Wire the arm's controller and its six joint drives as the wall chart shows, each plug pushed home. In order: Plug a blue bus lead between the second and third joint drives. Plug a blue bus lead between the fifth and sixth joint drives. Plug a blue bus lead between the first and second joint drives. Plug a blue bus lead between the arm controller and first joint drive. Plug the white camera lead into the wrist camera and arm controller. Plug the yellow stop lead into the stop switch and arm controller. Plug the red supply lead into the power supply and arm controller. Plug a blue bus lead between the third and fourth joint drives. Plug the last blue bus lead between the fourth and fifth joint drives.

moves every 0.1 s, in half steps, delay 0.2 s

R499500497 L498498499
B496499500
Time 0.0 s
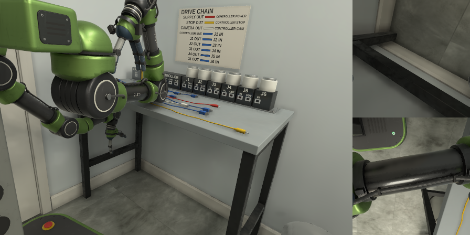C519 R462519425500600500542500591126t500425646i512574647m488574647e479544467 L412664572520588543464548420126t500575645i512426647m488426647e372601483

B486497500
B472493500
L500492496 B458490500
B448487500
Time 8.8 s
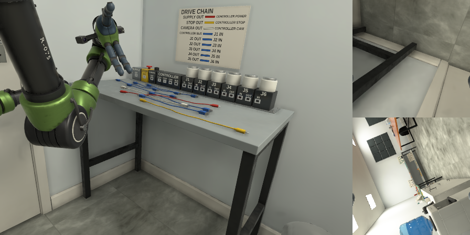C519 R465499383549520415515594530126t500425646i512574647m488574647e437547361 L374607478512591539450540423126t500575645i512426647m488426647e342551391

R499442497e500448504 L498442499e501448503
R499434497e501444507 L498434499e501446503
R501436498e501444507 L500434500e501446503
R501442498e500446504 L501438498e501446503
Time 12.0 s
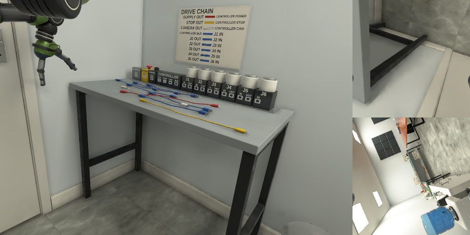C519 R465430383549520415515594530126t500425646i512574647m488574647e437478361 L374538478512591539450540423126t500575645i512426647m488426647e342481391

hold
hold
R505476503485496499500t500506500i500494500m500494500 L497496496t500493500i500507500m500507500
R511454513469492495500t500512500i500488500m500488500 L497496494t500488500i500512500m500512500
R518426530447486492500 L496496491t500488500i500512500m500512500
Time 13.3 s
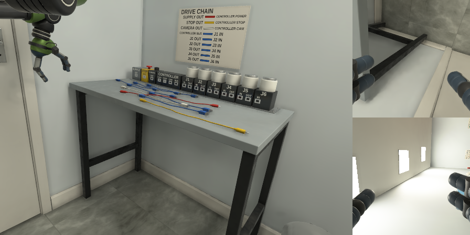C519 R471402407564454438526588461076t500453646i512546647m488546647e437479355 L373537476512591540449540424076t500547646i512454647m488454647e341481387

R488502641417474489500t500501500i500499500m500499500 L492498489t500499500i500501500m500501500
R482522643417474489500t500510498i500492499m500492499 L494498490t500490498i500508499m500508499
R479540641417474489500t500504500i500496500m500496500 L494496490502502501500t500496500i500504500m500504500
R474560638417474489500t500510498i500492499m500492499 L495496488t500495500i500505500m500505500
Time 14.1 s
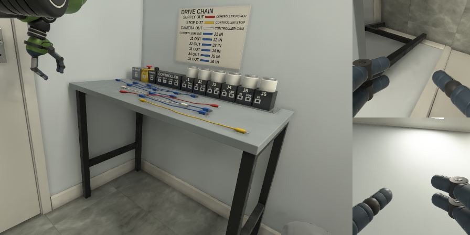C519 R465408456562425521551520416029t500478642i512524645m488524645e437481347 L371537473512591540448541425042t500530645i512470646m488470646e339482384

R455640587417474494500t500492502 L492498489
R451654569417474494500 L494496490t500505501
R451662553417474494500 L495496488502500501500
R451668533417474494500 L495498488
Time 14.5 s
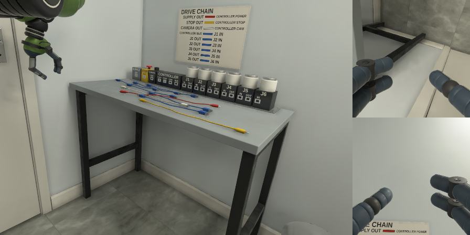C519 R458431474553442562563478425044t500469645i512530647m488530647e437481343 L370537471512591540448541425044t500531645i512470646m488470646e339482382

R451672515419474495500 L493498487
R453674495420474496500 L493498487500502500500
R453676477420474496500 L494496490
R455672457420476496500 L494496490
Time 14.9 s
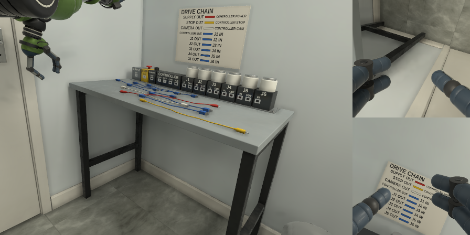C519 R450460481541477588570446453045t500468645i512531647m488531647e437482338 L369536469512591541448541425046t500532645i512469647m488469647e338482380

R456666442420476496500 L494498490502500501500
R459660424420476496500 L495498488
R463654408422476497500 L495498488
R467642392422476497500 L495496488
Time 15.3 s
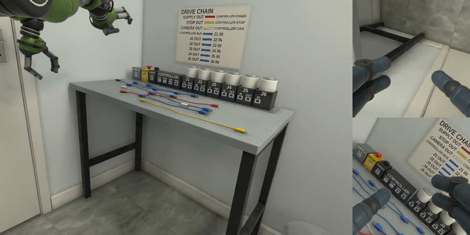C519 R442491474527518594572431493045t500468645i512531647m488531647e437482335 L368536468512590541448541425046t500532645i512469647m488469647e337482378

R470634379422476497500 L494496490
R473620365422476497500 L494496490500502500500
R477608353422476497500 L494498490
R482592343421476499500 L495498488502502501500
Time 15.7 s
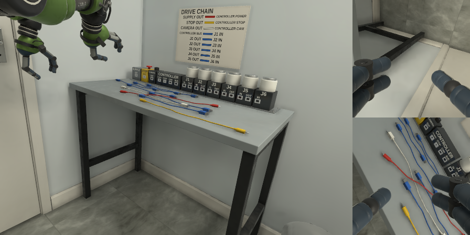C519 R436516456516558580569435533045t500468645i512531647m488531647e436482331 L367536466512590541448541425046t500532645i512469647m488469647e336482376

R487578339423476499500 L495496488
R492554359435480499500 L495496488
R495536391448484499500
R497518435469490499500
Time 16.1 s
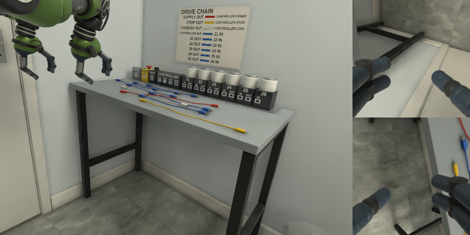C519 R433532429507587549561457567045t500468645i512531647m488531647e436482327 L366535465512590542447541426046t500532645i512469647m488469647e335482375

hold
hold
hold
hold
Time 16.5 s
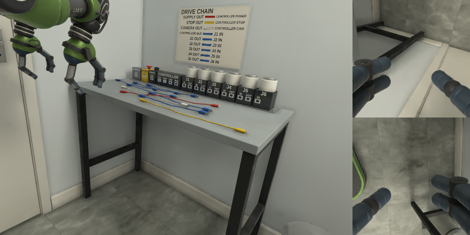C519 R432536418505594533556470577045t500468645i512531647m488531647e436482327 L366535464512590542447541426046t500532645i512469647m488469647e335482374

L499498497
hold
L498498495
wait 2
L499498497
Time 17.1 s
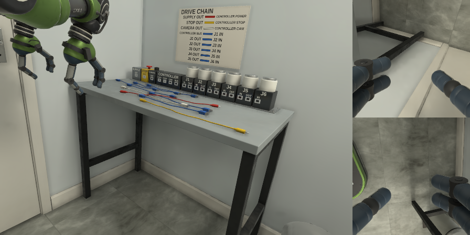C519 R432536418505594533556470577045t500468645i512531647m488531647e436482327 L365535464512590542447541426046t500532645i512469647m488469647e335482374

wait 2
B502500500
B506499500
B513497499
B520495499
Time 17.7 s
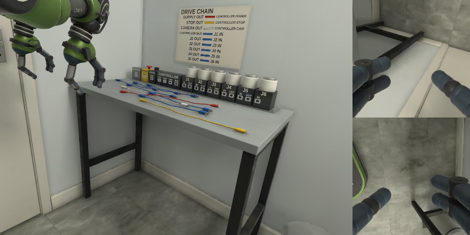C519 R432536418505594533556470577045t500468645i512531647m488531647e437482328 L365535464512590542447541426046t500532645i512469647m488469647e336482375

B527494498
R505502503 B533492498
B538491497
B544490497
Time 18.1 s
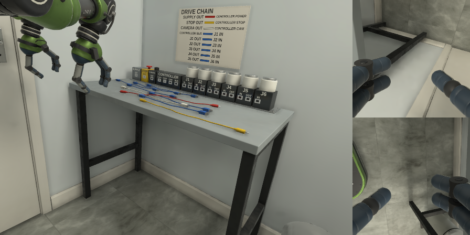C519 R438536425506594533557470577045t500468645i512531647m488531647e443482336 L372535471512590542446542427046t500532645i512469647m488469647e343482384

B549489497
B553487497
B556487497
B559486496
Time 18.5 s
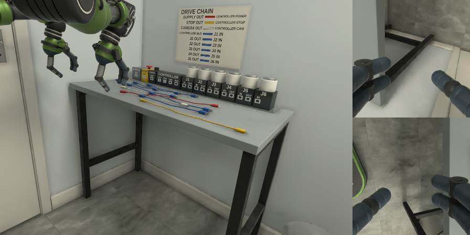C519 R451536441506594533557470576045t500468645i512531647m488531647e456482352 L385535487513590542446541427046t500532645i512469647m488469647e356482400

B562486496
B563485496
B564485496
B563485496
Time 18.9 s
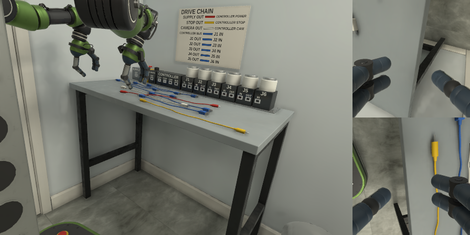C519 R468536461506594533558470576045t500468645i512531647m488531647e472482372 L403535508513590541445541428046t500532645i512469647m488469647e373482422

B563485496
B561486496
B559486496
B555487497
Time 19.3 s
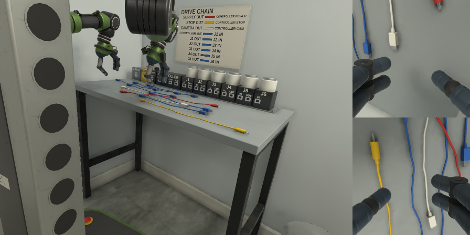C519 R487536481506594533559470575045t500468645i512531647m488531647e490482393 L422535530514590541444541428046t500532645i512469647m488469647e390482443

B551488497
B547489497
B542490497
B537492498
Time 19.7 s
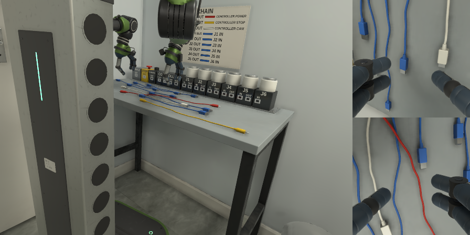C519 R503536499507594533560470574045t500468645i512531647m488531647e504482409 L438535548514590541443541429046t500532645i512469647m488469647e405482461

B531493498
B525494498
B517496499
B510498499
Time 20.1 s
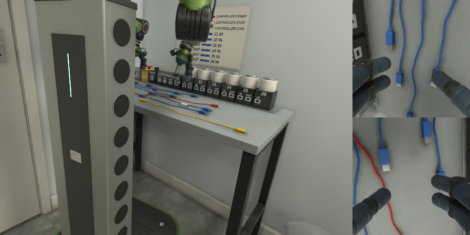C519 R513536510507594533560470574045t500468645i512531647m488531647e513482420 L449535560514590541443541429046t500532645i512469647m488469647e414482472

hold
hold
hold
hold
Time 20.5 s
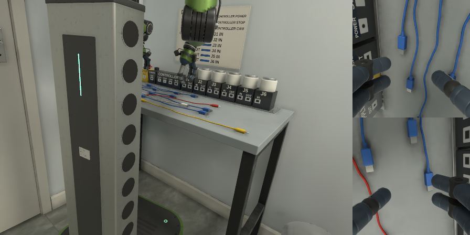C519 R516536513507594533561470574045t500468645i512531647m488531647e515482421 L451535563514590541443541429046t500532645i512469647m488469647e416482474

hold
hold
hold
hold
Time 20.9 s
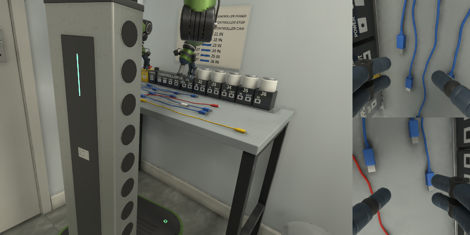C519 R515536513507594533561470574045t500468645i512531647m488531647e515482422 L451535562514590541443541429046t500532645i512469647m488469647e416482474

hold
R511516513493500501500 L512518511494500503500
R525538529487500500500 L528540529486500506500
R541562547478500499500 L544566549475500512500
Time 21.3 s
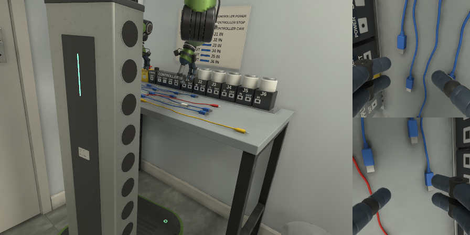C519 R516536513507594533561470574045t500468645i512531647m488531647e515482423 L451535562514590541443541429046t500532645i512469647m488469647e417482475

R548572555472502501500 L551578557470500513500
R547562552475502500500 L549568553472500514500
R538544543479502500500 L538546543476502510500
R522520526 L523520524
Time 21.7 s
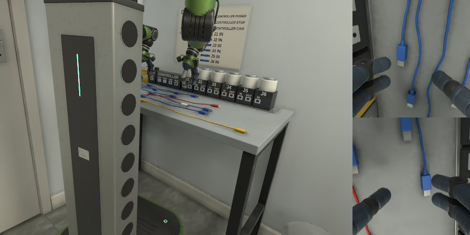C519 R522546521507598520561480577045t500468645i512531647m488531647e517481440 L458546570508596528440527424046t500532645i512469647m488469647e426480494

R510506507
hold
L499498497500500500500
hold
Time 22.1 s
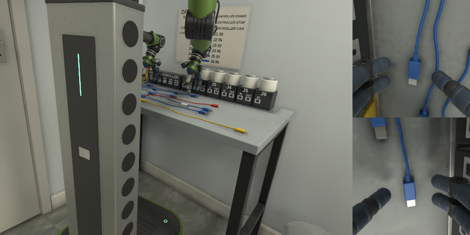C519 R526551525507599513561486578045t500468645i512531647m488531647e519480447 L462551575505598520439519423046t500532645i512469647m488469647e430478501

hold
hold
hold
R503506499495500502500t500504500i500496500m500496500 L497506501495500504500t500496500i500504500m500504500
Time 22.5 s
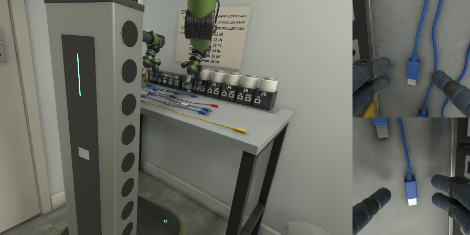C519 R526551525507599513561485578045t500468645i512531647m488531647e519479447 L462551575505598520439519423046t500532645i512469647m488469647e430478502

R504516500490500501500t500505500i500495500m500495500 L498514504489500508500t500495500i500505500m500505500
R505530503482502504500t500505500i500495500m500495500 L499526506479500514500
R504538502478500504500t500505500i500495500m500495500 L502534505472500514500t500495500i500505500m500505500
R501532503479500505500t500505500i500495500m500495500 L501532503475500512500t500495500i500505500m500505500
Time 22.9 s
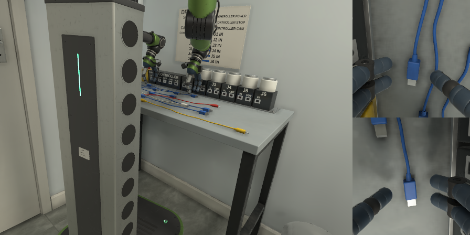C519 R527552525506599510562488578039t500472645i512527647m488527647e519478451 L462552575502599516439514422039t500528645i512472647m488472647e433476506

R500522500483500502500t500504499i500497499m500497499 L500522500485500508500t500499500i500501500m500501500
R499510497t500514495i500489497m500489497 Lt500492497i500507498m500507498
Rt500504499i500497499m500497499 L498504495t500484494i500512496m500513496
Rt500508498i500493499m500494499 Lt500480492i500516495m500516495
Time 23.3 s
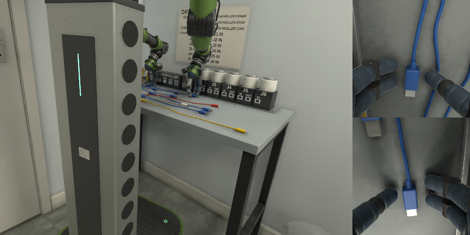C519 R527557526504600498562499579029t500476645i512522646m488522646e521475459 L462557576496600503438500422031t500524645i512477646m488476646e438471516

Rt500494503i500504502m500504502 Lt500485495i500513497
Ri500504503 Lt500511505i500492504m500493503
Ri500506503 Lt500514506i500490504m500491503
Rt500494502i500506503 Lt500515506i500488504m500490504
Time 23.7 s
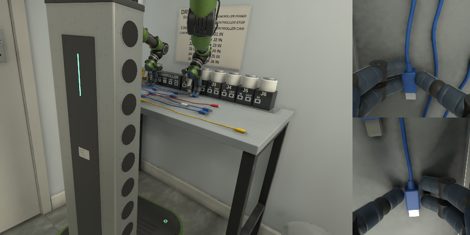C519 R527558525504600497562499578018t500483644i512517645m488519646e521475460 L462558575496600503438500422009t500512641i512486644m488485644e438470516

Ri500507502 Lt500510503i500489503m500496501
Rt500503501i500498502m500495500 Lt500498501i500501502m500505500
Ri500497501 L499504497t500494500i500505500m500507499
R500504496t500504500i500496500m500495500
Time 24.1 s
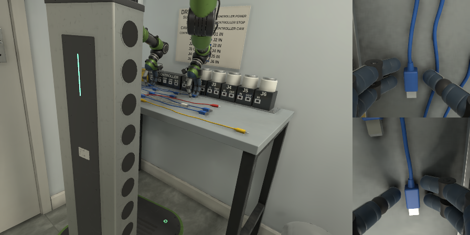C519 R527557525504600497562499578024t500479645i512519646m488521647e521475460 L462557576496600503438500422029t500523646i512478647m488477647e438470516

Rt500506500i500494500m500495500 Lt500493499i500507499m500506499
Rt500506500m500495500 L498504495t500493500i500506500m500505500
Ri500495500m500495500 Lt500494499i500506500m500505500
Rt500500499i500498500m500499500 Lt500494500i500505500m500505500
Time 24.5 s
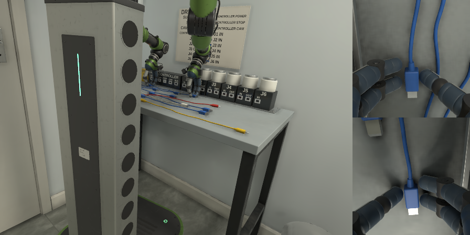C519 R527557525504600497562500578014t500484646i512515646m488515647e521475460 L462557576496600503438500422016t500517646i512483647m488484646e438470516

Rt500507497i500495498m500495498 Lt500500499i500506500m500500499
Rt500512494i500491496m500490495 Lt500498499i500501499m500502499
Rt500517492i500488495m500487494 Lt500491496i500505497m500507497
Rt500515493m500488495 Lt500485493i500508496m500511496
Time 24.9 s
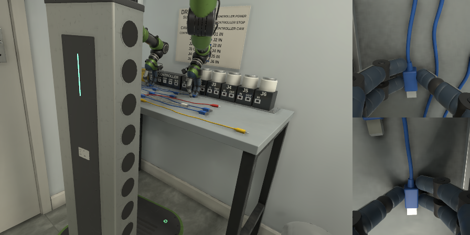C519 R527557525504600497562499578011t500485645i512513646m488514647e521475460 L462557576496600503438500422011t500515646i512487647m488485647e438470516

Lt500482492i500511496m500514495
Li500512496
R495492493507500499500 L498490492509500496500
R491472488520500497500 L494472486523500487500
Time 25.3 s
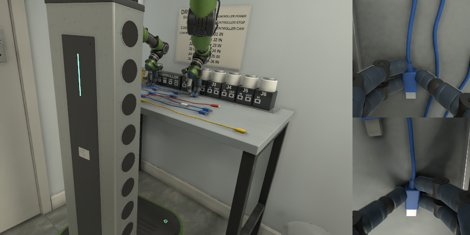C519 R527558525504600497562499578008t500487644i512512645m488513646e521475460 L462557576496600503438500422008t500512645i512488646m488486647e438471516

R488452480532498495500t500513495 L496452473535504482500
R497432464540490492500t500510497i500493498m500491497 L507432454540516481500
R511426449544480490500t500511496i500492497m500490496 L528424436537530481500
R532430440540470485500t500513495i500490497m500489496 L552430424530546487500
